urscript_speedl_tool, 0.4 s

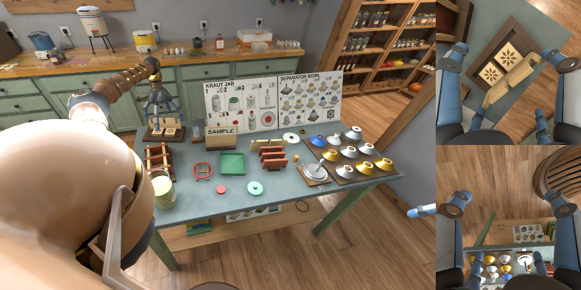R 607 458 144, 0 100 0, -79 0 61, 195, tips 0 -110 179, 109 0 179, 0 109 179, -109 0 179. L -311 604 842, 3 99 -16, -100 4 4, 178, tips 0 99 179, 115 0 177, 0 -98 180, -118 0 176. Base. Head 37 44. Camera 689, 0 70 72, 100 0 0

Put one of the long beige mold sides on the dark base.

speedl(in_tool([0.000, 0.000, 0.000, 0.00, 0.00, 0.00]), a=5) # right
rq_move(0) # right
set_thumb([0.000, 0.000, 0.000]) # right
set_index([0.000, 0.000, 0.000]) # right
set_middle([0.000, 0.000, 0.000]) # right
set_ring([0.000, 0.000, 0.000]) # right
speedl(in_tool([0.014, 0.000, 0.015, -0.05, -0.23, 0.00]), a=5) # left
rq_move(42) # left
set_thumb([0.000, 0.000, 0.000]) # left
set_index([0.000, 0.000, 0.000]) # left
set_middle([0.000, 0.000, 0.000]) # left
set_ring([0.000, 0.000, 0.000]) # left
set_base([0.000, 0.000, 0.000])
set_head([0.00, 0.00])
